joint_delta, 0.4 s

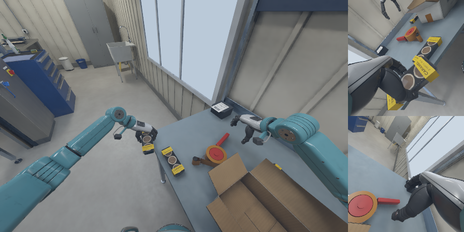R joints 17 49 -10 125 40 -73 24, 470 -298 204, 17 3 -98, 97 17 17, 78, tips 15 1 125, 21 93 125, 4 93 125. L joints 47 29 -43 78 74 -72 -49, 513 147 92, 0 0 -100, -26 97 0, 52, tips 16 -12 124, 21 -78 125, 4 -79 125. Torso joints 406. Base. Head 0 42. Camera 122 0 619, 74 0 -67, 0 -100 0

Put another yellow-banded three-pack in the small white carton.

R402606583467699628292501t500500500i500501500m500501500 L500500500499500500499485t502468493i500520496m500511497 B500500500
